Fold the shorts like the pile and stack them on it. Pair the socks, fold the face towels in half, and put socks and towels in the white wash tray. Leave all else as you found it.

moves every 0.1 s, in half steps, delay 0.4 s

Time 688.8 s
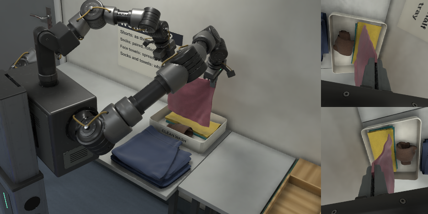C532 R575695611508593535444534424003e536631531 L528693644531593519555466576003e444628631

R501500498
hold
hold
R498500499
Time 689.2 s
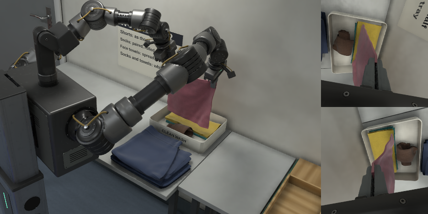C532 R575695611509593535444534424003e536631531 L528693644531593519555466576003e444628631

hold
hold
hold
hold
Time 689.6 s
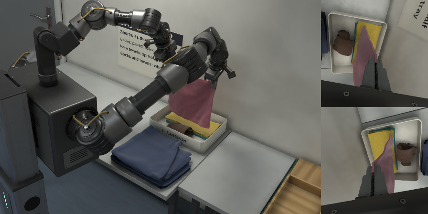C532 R575695611509593535444534424003e536631531 L528693644531593519555466576003e444628631

hold
hold
hold
hold
hold
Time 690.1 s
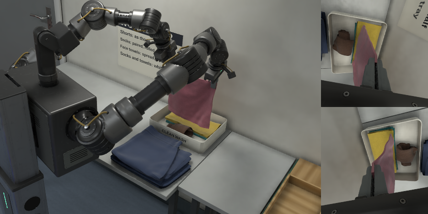C532 R575695611508593535444534424003e536631530 L528693644531593519555466576003e444628631

hold
hold
hold
R501508498499498497500 L496508495502498501500
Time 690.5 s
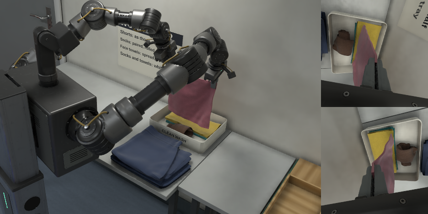C532 R575695611508593535444534424003e536631530 L528693644531593519555466576003e444628631

R501516498498498496500 L494518491502496504500
R501522498498498496500 L495522490502494504500
R500522500498498496500 L495522492502494504500
R500520500498498496500 L497522493502494504500
R500518500498498496500 L498520496504496505500
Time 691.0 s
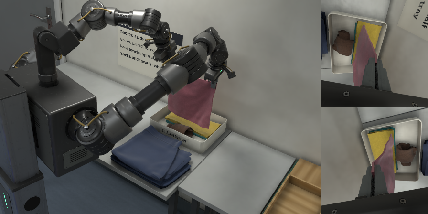C532 R575696611509593535446534423003e537632530 L527694643530593520555466576003e444628630

R501516498498498496500 L498518499504496505500
R501516498498498496500 L498516499502494504500
R502514501 L500514500500496500500
R501514506502498501500 L501512503500500496500
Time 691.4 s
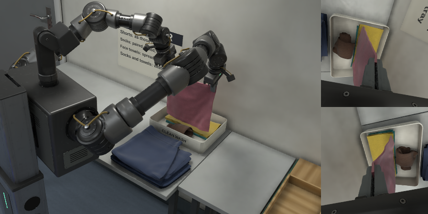C532 R575700611511594534447534422003e537633531 L527698642527594522553466578003e446630629

R504512509503498502500 L503510507
R505510510506498501500 L506512509499502494500
R507510511 L510512513499502494500
R512512512506500501500 L513512517501502494500
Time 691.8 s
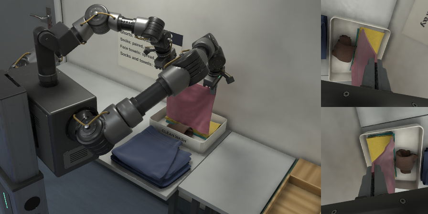C532 R575704611512594533448534422003e538635531 L527701642526593525552465578003e447632629

R512510519 L515510521501504494500
R515510521504502500500 L519510526501504494500
R516510524506502499500 L520512529500504496500
R518514525506502499500 L520514529502502497500
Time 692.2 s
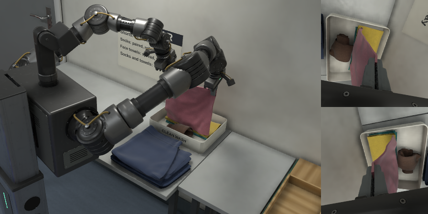C532 R577706613511593536448536422003e539637532 L529704644529593524552464578003e447634632

R518518525506500499500 L521516527503502495500
R518522525506502499500 L521522527505502496500
R519526526505502496500 L522526530505502496500
R518530528505502496500 L522530530505502496500
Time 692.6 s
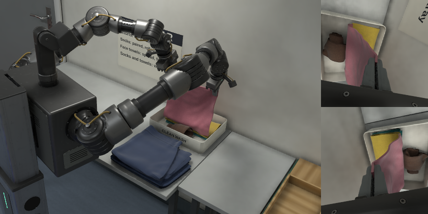C532 R580708618511591539448539424003e539641535 L533706650533592524552462576003e448637633

R518534525505502496500 L519534526505502496500
R517534522505502496500 L517534522505502496500
R513534520505500496500 L515534518505500496500
R514536516505500496500 L513534517505500496500e508520502
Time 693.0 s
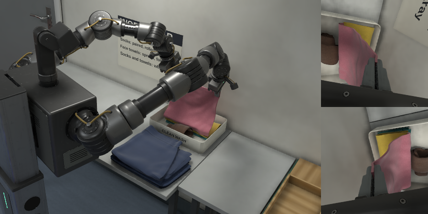C532 R584713623513590542447542426003e539647540 L537711655535590526553458574003e451642634

R512536515505500496500 L509538515505500496500
R509538512505500496500 L509538512505500496500
R505538510505500496500 L506538509505500496500
R505538508 L505538508
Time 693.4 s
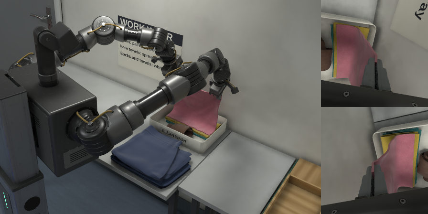C532 R586720627514589544448544427003e539653544 L540717659537589528552456573003e453648635

R503536502504500498500 L501536503504500498500
R499534497504500498500 L498536499
R495534492 L494534494
R492534490503500499500 L493534489501500498500
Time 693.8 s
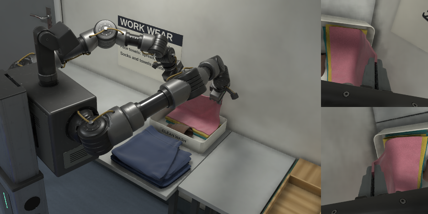C532 R588727629517587546449547428003e541659544 L541725662539587530551452571003e454652636

R491534488 L491534488
R490534487503500499500 L491534488501500498500
R488534485 L489534484
R487534483 L487534483
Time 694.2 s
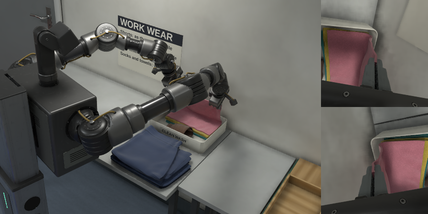C532 R587735628517586548449549429003e543662541 L541733661540586531551451571003e454656638

R485534482 L485534482
R485532479 L484534481
R488522485 L488522485e499516509
hold
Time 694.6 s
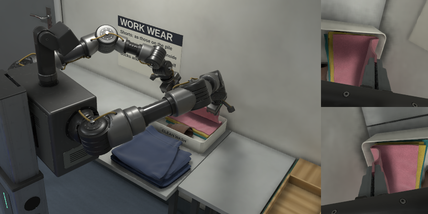C532 R586741626518586548449550430003e546665537 L539739658540586532551450571003e453659640

hold
hold
hold
hold
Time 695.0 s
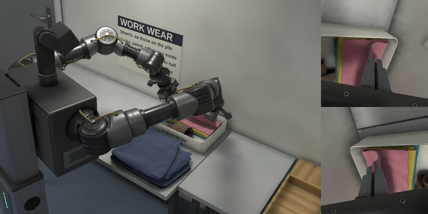C532 R583747622518586548449550430003e548667533 L536745655540586532551451571003e452661642

hold
hold
L500500500
hold
hold
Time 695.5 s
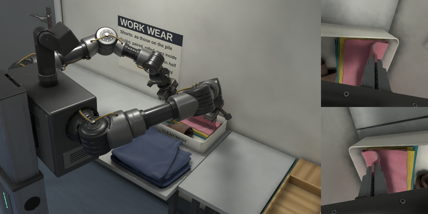C532 R583747622517586548449550430003e548667534 L537745655540586532551451571003e452661642

hold
R496508500501500498500 L497510498503500499500
R492516498502500497500 L491522495504500498500
R491522495 L488530493504500498500
R493520493504500498500 L488530493504500498500
R491520492504500498500 L488528493504500498500
R490522489504500498500 L487528490
R490522489 L488526488
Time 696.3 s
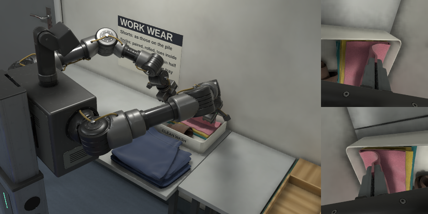C532 R582750622519585549450551430003e549668533 L535749654541585533550449570003e452663643

R490524487 L490526487501500498500
R491524485 L491524485
R489522484 L489522484
R492514490 L493512489
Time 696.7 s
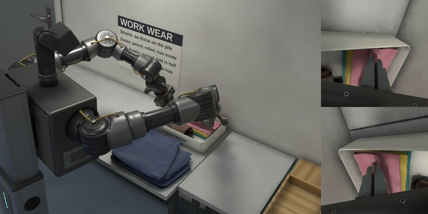C532 R580754620520584551450553431003e551671530 L533754652542584534550447569003e452666644

hold
hold
hold
R500498500500500500513 L500500500500500500513
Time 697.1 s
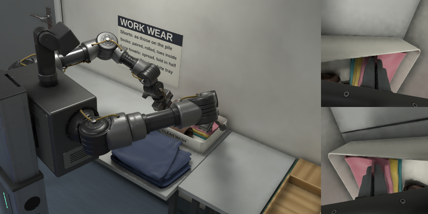C532 R578758617520584551450553431003e552673527 L531758650542584535549447569003e452668644

hold
hold
R500500500
hold
hold
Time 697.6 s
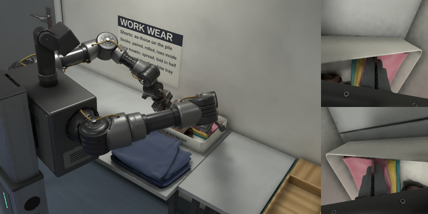C532 R578758617519584550450553431012e552672527 L531758650542584534550447569003e452668644

R498500499 L498500499
R494496494 L494496494
R490492487 L490492487
R487484483 L487484483
R485478482500500500503 L485478482500500500503
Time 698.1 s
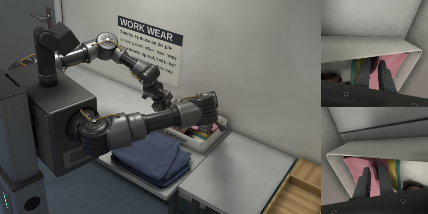C532 R578758617520584551450553431016e552673527 L531758650542584535550447569016e452668644

R487472483 L487470483
R485468482500500500508 L487468483500500500508e496466495
R485460479 L485460482e493460496
R486450477500500500506 L485450479500500500506
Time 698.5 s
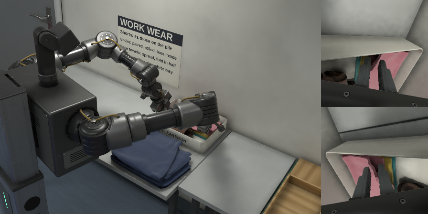C532 R576755614520584551450553431016e553670523 L529755647542584535550447569016e451666645

R485440479 L486438477
R486432484499500502505 L485434482499500502505
R490432489492500505500e489446495 L490432489494500506500
R494436491486502508505 L493436493488498512505
